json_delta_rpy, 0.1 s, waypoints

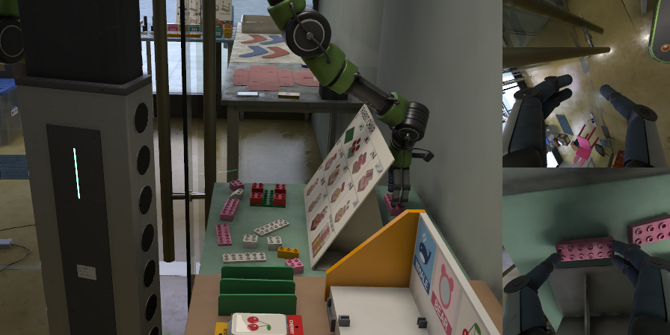R 311 -640 802, 0 0 -100, -97 -25 0, 74, tips 0 -46 145, 12 45 147, -12 45 147. L 337 167 957, 52 -11 -85, -83 18 -53, 41, tips 0 29 145, 12 -28 147, -12 -28 147. Base. Camera -1147 -645 1436, 89 25 -37, 27 -96 2

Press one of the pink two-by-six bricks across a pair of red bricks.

{"right": {"position": {"x": 0.4, "y": 0.9, "z": -6.8}, "rotation": {"roll": 0.0, "pitch": 0.1, "yaw": 0.0}, "thumb": {"thumb_x": 0.0, "thumb_y": -0.7, "thumb_z": -0.1}, "index": {"index_x": 0.0, "index_y": 0.0, "index_z": -0.2}, "middle": {"middle_x": 0.0, "middle_y": 0.3, "middle_z": 0.0}}, "left": {"position": {"x": 0.0, "y": -0.1, "z": 0.6}, "rotation": {"roll": -0.1, "pitch": 0.4, "yaw": 0.2}, "thumb": {"thumb_x": 0.0, "thumb_y": 0.2, "thumb_z": 0.2}, "index": {"index_x": 0.0, "index_y": -0.6, "index_z": -0.5}, "middle": {"middle_x": 0.0, "middle_y": -0.6, "middle_z": -0.5}}, "base": {"forward": -0.1, "left": -0.1, "turn_left": 0.0}}
